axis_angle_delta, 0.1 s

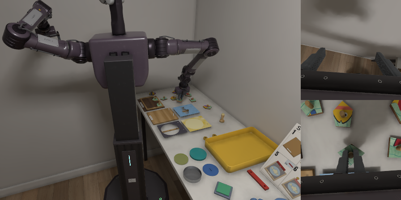R 384 -411 874, 30 9 -95, 28 -96 0, 10. L 336 480 1378, 54 15 -83, 37 -92 7, 110. Base. Camera -1051 -100 1668, 87 -4 -48, -7 -100 -4

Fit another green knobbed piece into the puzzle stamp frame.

right position: -0.6 3.6 3.0; rotation: 0.00 0.00 -1.00 7.0; gripper: 0.0
left position: -0.2 0.0 0.0
base: 0.0 0.0 0.0
